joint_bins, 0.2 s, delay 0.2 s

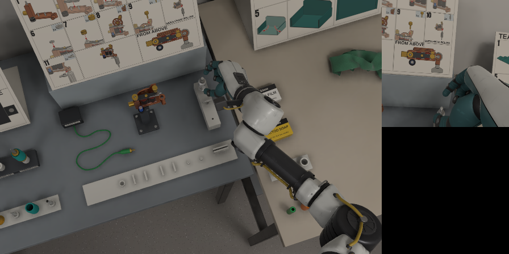R joints -10 59 85 30 -23 74, 479 -595 184, 52 23 -82, 65 -74 21, 20, tips 14 22 125, 15 71 125, 6 43 74, -10 40 66, -21 39 59. Torso joints 451. Base. Camera 200 -209 1327, 19 -22 -96, -75 -66 0

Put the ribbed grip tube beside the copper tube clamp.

134 115 120 98 118 165 54 128 128 128 128 128 128 128 128 128 128 128 128 128 128 128 128 128 128 128
